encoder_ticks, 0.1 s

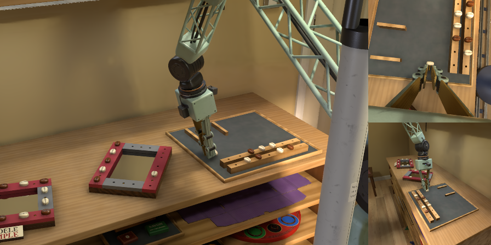R joints 1 54 96 -30 33 115, 854 -105 815, 0 -27 -96, -100 1 0, 13. Torso joints 159. Camera -496 745 1681, 79 -44 -43, -48 -88 1
2059,2667,3142,1711,2423,3358,13,159

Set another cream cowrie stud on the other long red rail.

2059,2666,3142,1712,2423,3356,19,159
